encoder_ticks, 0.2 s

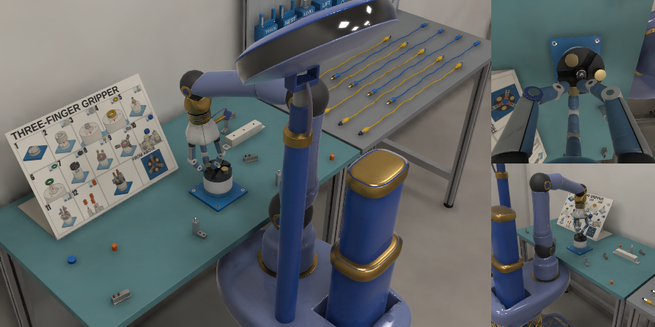R joints -12 -9 -4 120 -5 74 -136, 341 19 109, -5 -8 -100, -83 56 0, 14, tips 0 -15 146, 14 7 147, -13 8 146. Torso joints 389. Base. Camera -679 967 1170, 54 -58 -61, -73 -68 1
1909,1941,2002,3410,1991,2885,496,14,0,-15,146,14,7,147,-13,8,146,389,0,0,2048

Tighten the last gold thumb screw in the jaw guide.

1939,1939,2031,3412,1993,2881,805,0,0,-10,144,6,4,144,-9,5,144,389,0,0,2048
